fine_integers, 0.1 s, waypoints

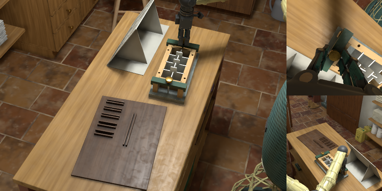R 644 -460 119, 1 0 -100, -28 96 0, 39. Camera 345 1178 1415, 20 -67 -72, -95 -31 2
64373,-45972,11906,-4378,31051,-35,3948

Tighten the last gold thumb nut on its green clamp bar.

64321,-45946,11843,-4325,31044,-9,2051
